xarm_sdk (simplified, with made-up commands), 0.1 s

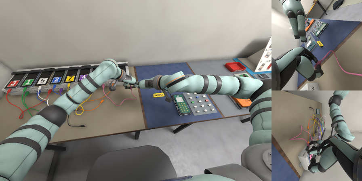R 476 -106 919, 67 0 -74, 6 100 5, 18, tips 14 18 91, 14 61 92, 6 36 63. L 507 -47 855, 10 -1 -100, -5 100 -1, 3, tips 15 -28 91, 15 -48 92, 5 -38 53. Base. Head -9 46. Camera 153 -13 1331, 57 -10 -82, -15 -99 2
right.set_servo_cartesian([475.8, -105.8, 918.7, 176.0, 41.8, 173.6])
right.set_gripper_position(189)
right.move_thumb(14.2, 18.0, 90.8)
right.move_index(14.3, 60.5, 92.1)
right.move_middle(5.6, 36.5, 62.6)
left.set_servo_cartesian([507.4, -47.4, 854.8, -179.3, 5.6, -176.9])
left.set_gripper_position(26)
left.move_thumb(14.9, -27.7, 90.8)
left.move_index(15.3, -48.2, 91.5)
left.move_middle(5.3, -37.5, 52.8)
base.move(0.0, 0.0, 0.0)
head.move(-8.5, 45.7)

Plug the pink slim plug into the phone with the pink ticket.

right.set_servo_cartesian([481.1, -66.3, 908.0, 175.8, 44.5, 175.5])
right.set_gripper_position(186)
right.move_thumb(14.2, 17.8, 90.8)
right.move_index(14.3, 60.7, 92.1)
right.move_middle(5.6, 36.5, 62.3)
left.set_servo_cartesian([538.8, -30.7, 849.1, -179.0, 5.7, -179.8])
left.set_gripper_position(5)
left.move_thumb(15.6, -35.2, 87.1)
left.move_index(16.7, -40.7, 87.1)
left.move_middle(5.3, -37.5, 52.7)
